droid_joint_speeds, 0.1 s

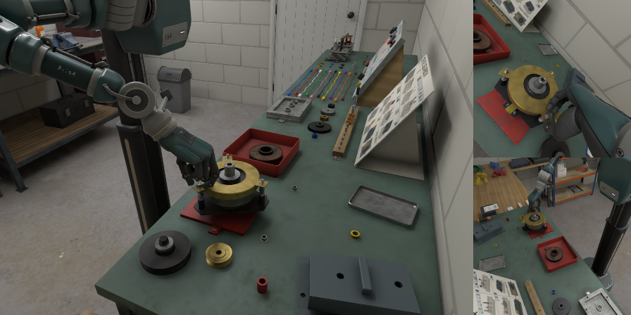R joints 64 99 -97 125 53 -27 31, 378 -345 123, 0 0 -100, 97 25 0, 21, tips 15 29 124, 24 64 125, 7 65 125, -10 40 66, -21 39 60. Torso joints 826. Base. Camera 713 -848 534, -37 78 -51, 91 42 -2

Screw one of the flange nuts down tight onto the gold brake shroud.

[-0.25, -0.08, 0.34, -0.35, 2.11, 0.02, -2.71, 0.78, 0.000, 0.000, 0.000, 0.000, 0.000, 0.000, 0.000, 0.000, 0.000, 0.000, 0.000, 0.000, 0.000, 0.000, 0.000, 0.000, 0.000, 0.000, 0.00]
